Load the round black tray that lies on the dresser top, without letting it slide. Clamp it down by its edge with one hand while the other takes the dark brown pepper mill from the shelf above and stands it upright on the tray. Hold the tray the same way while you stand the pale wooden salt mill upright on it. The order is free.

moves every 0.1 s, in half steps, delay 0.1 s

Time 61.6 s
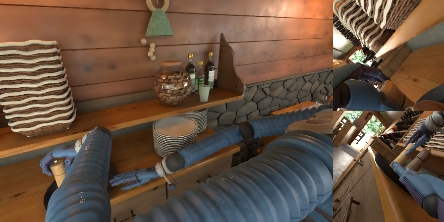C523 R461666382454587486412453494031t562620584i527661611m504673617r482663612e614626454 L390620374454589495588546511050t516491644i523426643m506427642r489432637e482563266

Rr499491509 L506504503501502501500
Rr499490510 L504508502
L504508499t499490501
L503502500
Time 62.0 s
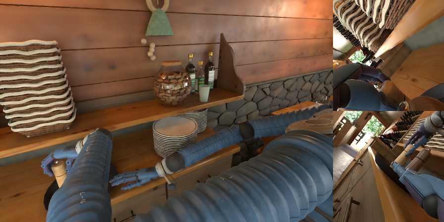C523 R461666382454587486412452494031t562620584i527661611m504673617r482663612e614626454 L391622375454589496588546511050t516491644i523426643m506427642r489432637e482563266

L503500500t500493501i500506499m500503499
Lt501498501i500502500m500501500
Lt501501500i500499500m501500500
Lm500499500r500499500
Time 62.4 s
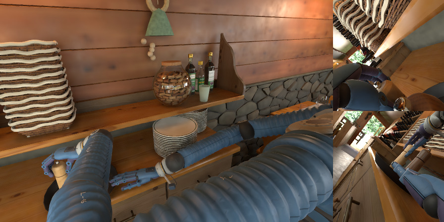C523 R461666382454587486412453494031t562620584i527661611m504673617r482663612e613626454 L391623375454589496588546511050t515491644i524426643m506426642r489432637e482563266

Rr499490509 Lt501501500i500499500r500498500
Lt500501500i500499500m500499500
Lt500503500i500497500m500497500r500496500
Rr499490510 Lt500508499i500493500m500493500r500492500
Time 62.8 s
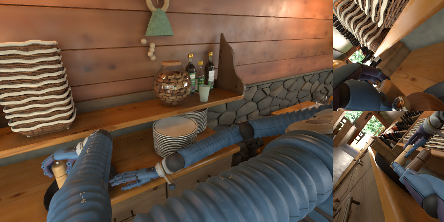C523 R461666382454587486412453494031t562620584i527661611m504673617r482662612e613626454 L391623375454589496588546511053t516493644i523424643m506425643r489431637e482563266

Rr499489511 Lt500510498i500493500m500492500r500487500
Lt499505498i500496499r500489500
L503492500t499501499
L500478497t499502499i500496499m500496499r500494500
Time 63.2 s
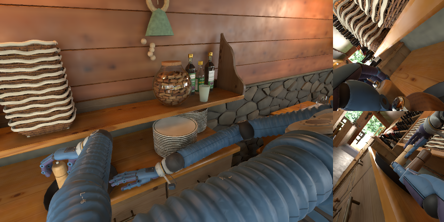C523 R461666382454588486412453494031t562620584i527661611m504673617r482662612e613626454 L391623375454589496588546511070t516502643i523417643m506417643r489418638e482563266

L496462496r500496500
Rr499489511 L497450494500500497500
L503444494
L513436493t500501500e503506492
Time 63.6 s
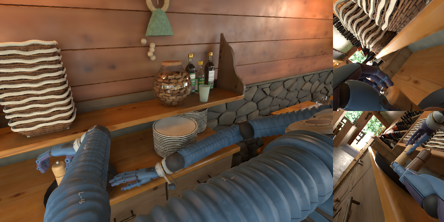C523 R461666382454588486412453494031t562620584i527661611m504673617r482662612e613626454 L390617374455589496588546511074t515503642i523414642m506413642r489413638e483562265

L524432494e508502488
Rr499489512 L543424493e511498482
L561424492e514492479
Rr499490511 L578434496500500503500
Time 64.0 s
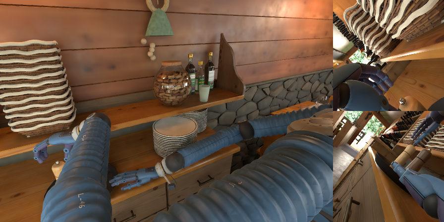C523 R461666382454588486412453494031t562620584i527661611m504673617r482662612e613626454 L394604373455589496589545511075t515503642i523413642m506413642r489413638e485562261

L584450496
Rr499490510 L571464497
R503504500r498491510 L552476498
Rr498491509 L528486498
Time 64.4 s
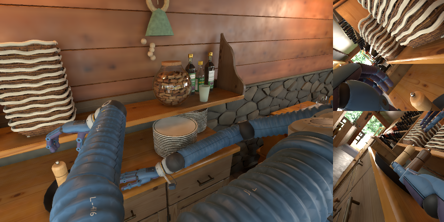C523 R461666382454587486412452494031t562620584i527661611m504673617r482663612e613626454 L410593372454588496588547511075t515504642i523413642m506413642r489413638e488560257

Rr498491509
hold
L503496500
Rr499490510
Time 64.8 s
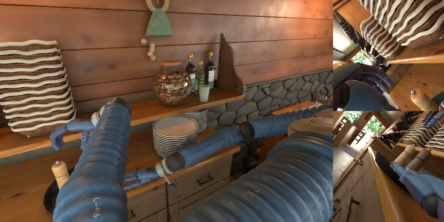C523 R461666382454587486412452494031t562620584i527661611m504673617r482663612e613626454 L413592372454589496588546511075t515504642i523413642m506413642r489413638e488560256

R507492499e493500490 L508498500t500497500i500504500m500503500r500504500
R514474501e497500497 L513504502t500494501i500507500m500507500r500507500
R524462502r499491509 L518512505t500491501i500510500m500510500r500510500
R534460504 L522516506499502501500t500490501i500511500m500511500r500510500
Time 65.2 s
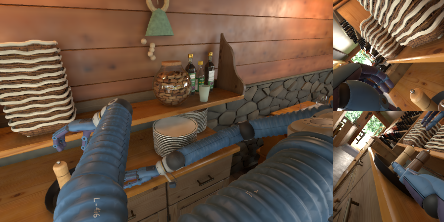C523 R462663382455588485412454494031t562620584i527661611m504673617r481656619e614627454 L414593372454589496588546511066t515499643i523418642m506418642r489418638e488560256

R545460510499502499500r500495504 L526518511t500489501i500511500m500511500r500511500
R562458516r501506494 L529520511501502501500t500489501i500511500m500511500r500511500
R577454527r501509491 L532524511501502501500t500489500i500511500m500511500r500511500
R585450533499500499500r501510491 L535530511499504501500t500496500i499501500m500501500r500505500
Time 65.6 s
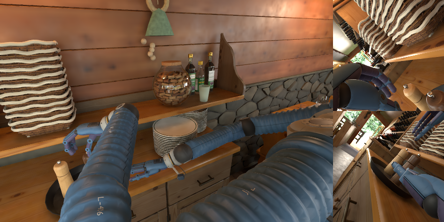C523 R473655385455588485411454495031t562620584i527661611m504673617r481656619e620626462 L419598375453588496588547509038t515486644i524432642m506432642r489432638e488560257

R588448539r500505495e552484559 L536534513499504501500t500492500i499503499m500501499r500504500
R588448539499500496500e553482557 L533534513t500499500i500502500m500502500
R589448537 L533532513500504500500t500497500i500502500m500502500
R589450537 L533536513t500493500i500504499m500503500
